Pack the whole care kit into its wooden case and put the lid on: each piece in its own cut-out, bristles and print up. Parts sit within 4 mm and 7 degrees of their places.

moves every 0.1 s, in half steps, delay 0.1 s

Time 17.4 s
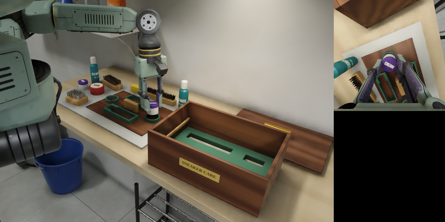C529 R491598435505600492413500450035e399536424

R500514500
R500514500
R499508501
R498504504
R500504500508500506500
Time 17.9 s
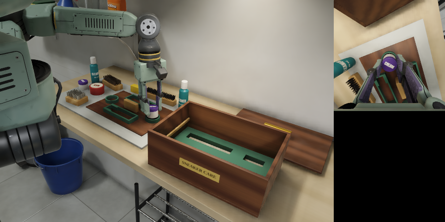C529 R490601435505600492413500450035e398538425

R502508496517500509500e518488505
R503512494514500506500e511508509
R502516496e504524510
R501512499e503516506
Re503506503
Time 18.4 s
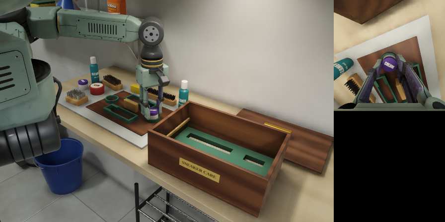C529 R491604434501600500413500450035e400539426

hold
hold
R500500500500500500511
hold
hold
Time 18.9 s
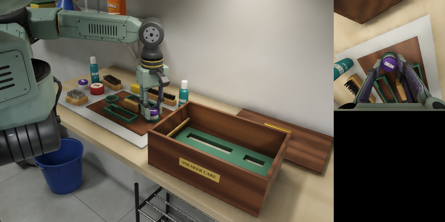C529 R491604434501600500413500450038e401540426

hold
hold
hold
R500472506
R502448514500498500500
R506446538501486501500
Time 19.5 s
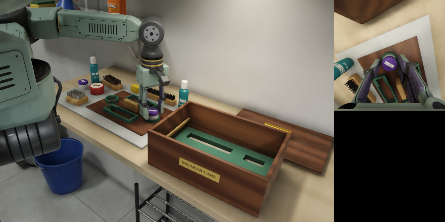C529 R491602435501600500413500450046e401539426

R510460564500474503500
R513478575499468501500
R512490571500468500500
R510494570501468499500
R510496570503466500500
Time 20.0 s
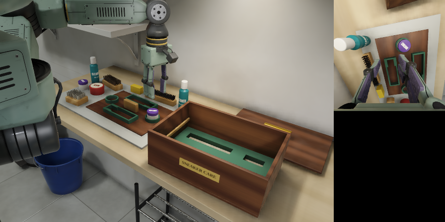C529 R493592451500600499426499432046e407535427

R509498565503472500500
R511500561500480500500
R508506547500490500500
R505510531503496500500
R502506514
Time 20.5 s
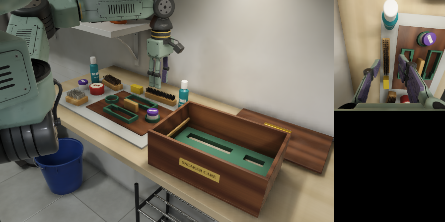C529 R496592468500600499443499418046e414536430

hold
hold
R499522499
R499542499
R500548500
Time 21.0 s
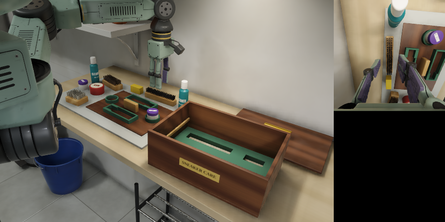C529 R496595469500600500444500417046e415537431

R500542500
R501534499
R500522500
R500510500
hold
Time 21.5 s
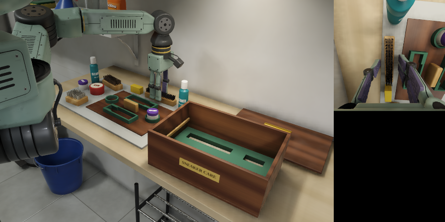C529 R496605469500600500444500417046e414542432

hold
R500500500500500500460
R500500500500500500460
R500500500500500500460
R500500500500500500460
hold
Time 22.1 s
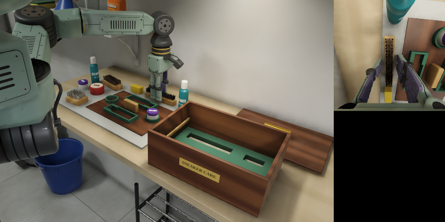C529 R496605469500600500444500417034e414542432

hold
hold
hold
hold
hold
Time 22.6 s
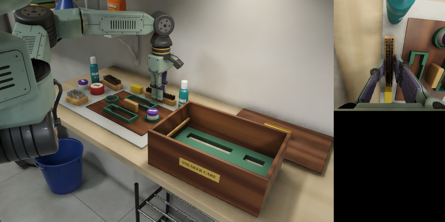C529 R496605469500600500444500417024e414542432

R500488500
R500466500
R500452500
R500456500
R500470500
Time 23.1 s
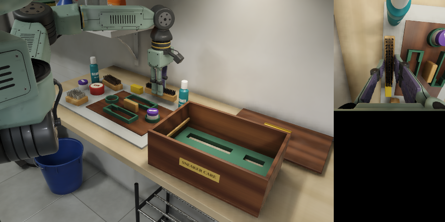C529 R496599469500600500444500417023e414539431

R500488500
hold
hold
R500468500
R500434500
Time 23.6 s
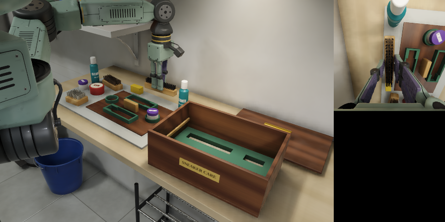C529 R496595469500600500444500417023e414537431

R500410500
R503404497
R512408478
R524426453e516474491
R536462431500500500500e514496501
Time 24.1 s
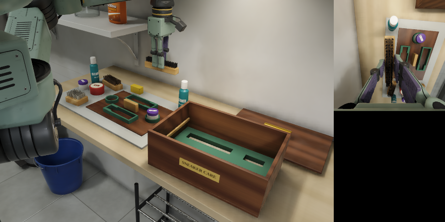C529 R497573467500600500444500417023e418528428

R544492412e511502503
R546508408497500500500e514496501
R547508407e521496502
R550510404497500497500e528516512
R549510406e534514513
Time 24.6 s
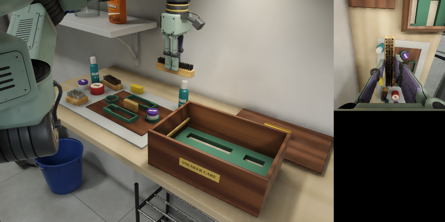C529 R509569444500600500444500417023e422526428

R547510407e538502506
R547508404e544496503
R547508404499500499500e555516512
R549510406497500497500e559516511
R546518411e557504502
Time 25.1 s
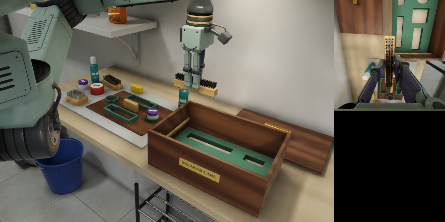C529 R522571418501600500444501417023e434528430

R543532417e555500498
R529560443
R514584474
R503588492
R501576499
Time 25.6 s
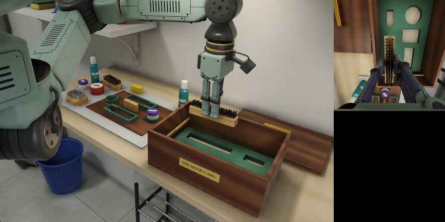C529 R532584400502600499444500417023e446532431

R500554500
R499534501
R499518501
R500508500
hold
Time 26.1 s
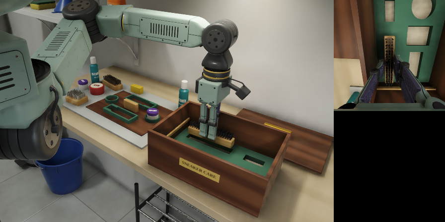C529 R532598400502600499444500417023e446537434

hold
R500500500
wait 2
R500506500
R499510501
R500512500
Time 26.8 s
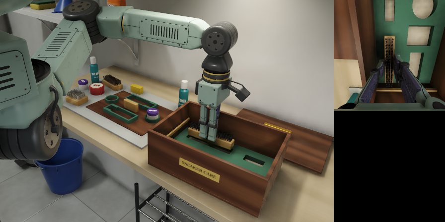C529 R532599400502600499444500417023e446538434

R500512500
R499508501
R496504504
R497504503501500501500
R501508499503500506500
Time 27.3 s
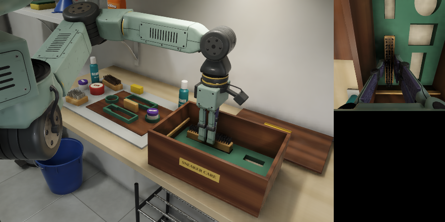C529 R531602400502600499444500417023e446539434

R504514499503500506500
R503516500
R500512500
hold
hold
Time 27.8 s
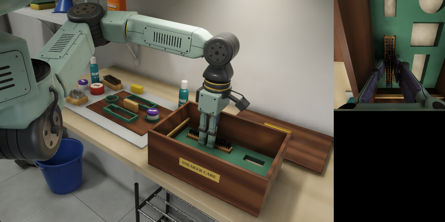C529 R532605400500600500444500417023e448540434

R500500500500500500510
R500500500500500500509
hold
hold
hold
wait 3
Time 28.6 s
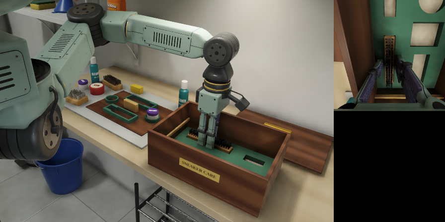C529 R532605400500600500444500417033e448540434

R500468500
R500436500
R499414501
R491406505
R472410517501502501500
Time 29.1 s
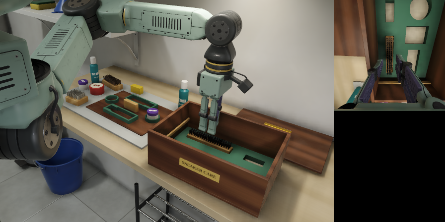C529 R531590400500600500444500417032e447534432

R451426532501506501500
R432454547501512504500
R420480555501516504500
R414498558504518504500
R414508558504520504500
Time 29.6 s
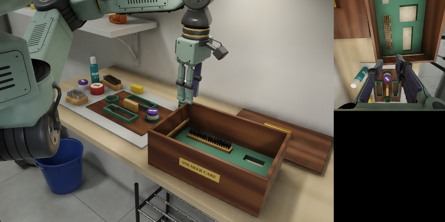C529 R515576411499600502436500423032e431530431

R414512558503522506500
R413516559503522506500
R413516559505524506500e414514479
R414514558505526506500e415498467
R414514558507528504500e418504464
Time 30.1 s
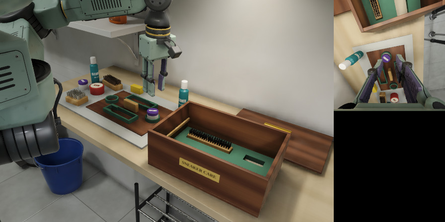C529 R491579427495600506421500439032e408537429

R413514559507528504500e418498456
R414514558507526504500e422502455
R414512558507526504500e429516459
R414514558506528503500e430504448
R416514556506526503500e438504448
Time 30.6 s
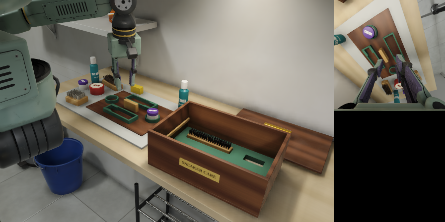C529 R467583443495599513408500462032e385539417

R414512558508526503500e445522456
R414514558507526502500
R417514558507524502500
R416514559507522502500
R417514561506520503500
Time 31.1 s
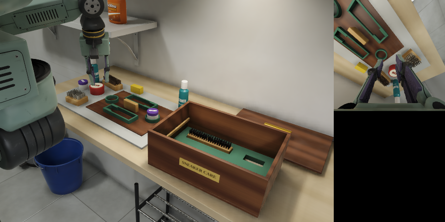C529 R443587459498598520401501485033e369546404

R418514565504518502500
R427514568504516502500
R435514571504514502500
R454514568
R471512563503502500500
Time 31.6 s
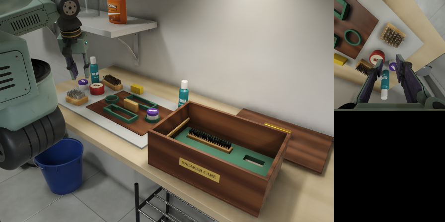C529 R423591477500597523400500500033e363553398

R487508553
R497504538
R502502520
hold
hold
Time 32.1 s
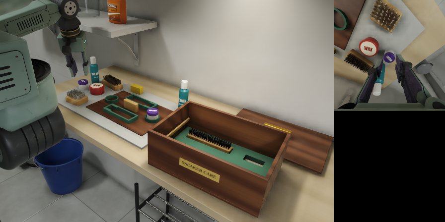C529 R420593488500597524400500501033e367555403

hold
R500508503500500500525
R501516504
R503522506
R500522506
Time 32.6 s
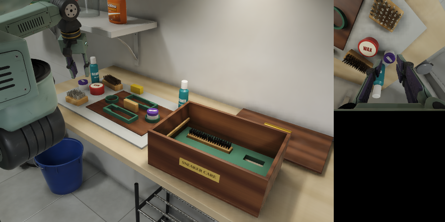C529 R420595488500597524400500501040e367555403

R500520506
R500520506
R500524506
R501528507
R501524507
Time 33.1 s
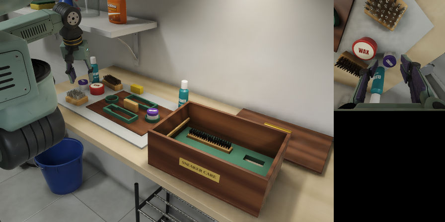C529 R420601490500597524400500501057e367558404

R498518504
R499510501
hold
hold
R500500500500500500460
R500500500500500500460
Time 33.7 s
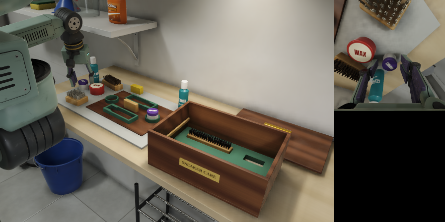C529 R420605491500597524400500501058e367560405

R500500500500500500460
R500500500500500500460
R500500500500500500460
R500500500500500500464
hold
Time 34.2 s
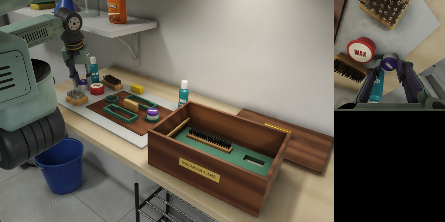C529 R420605491500597524400500501036e367560405

hold
hold
hold
R500498500
R500488500
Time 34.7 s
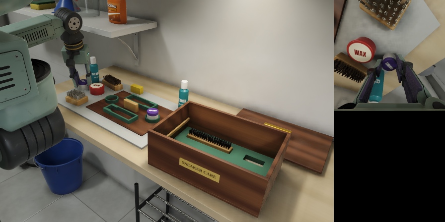C529 R420605491500597524400500501035e367560405

R500480500
R500480500
R500484500
R500490500
hold
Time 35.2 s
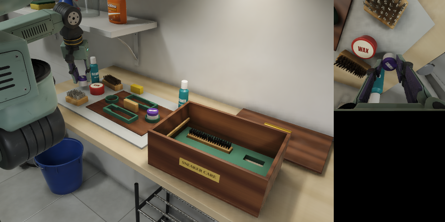C529 R420600491500597524400500501035e367558405

hold
hold
R502480479
R510460455
R526452437503500500500
R545460431504500499500
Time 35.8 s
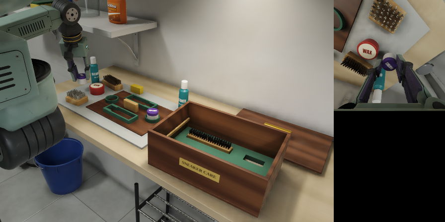C529 R421596486500597524400500501035e366556402

R565476434506500500500e497490494
R580492445507500499500
R588506454507500499500
R589512458507500499500
R576516465
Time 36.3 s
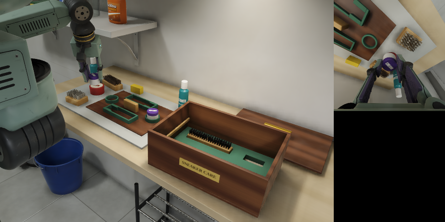C529 R439590470500595531400500501035e366552402

R563520471501500499500
R535522484
R513524493
R501518499
hold
